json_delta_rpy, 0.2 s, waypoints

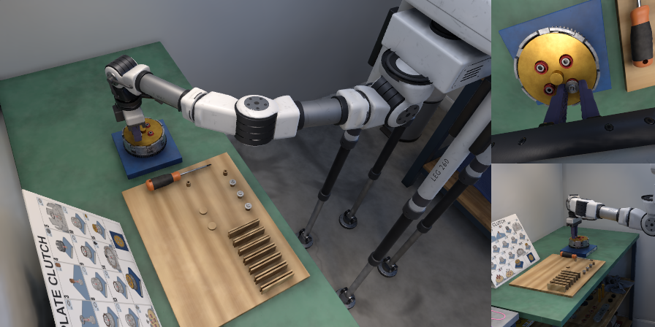R 791 -374 105, 1 0 -100, 8 100 0, 19. Base. Camera 932 410 933, -35 -52 -78, -87 49 7

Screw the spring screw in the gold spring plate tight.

{"arm": {"position": {"x": -1.2, "y": 2.5, "z": -0.1}, "rotation": {"roll": 0.0, "pitch": 0.0, "yaw": 37.7}, "grip": 0.23}, "base": {"forward": -0.1, "left": -0.3, "turn_left": 0.0}}
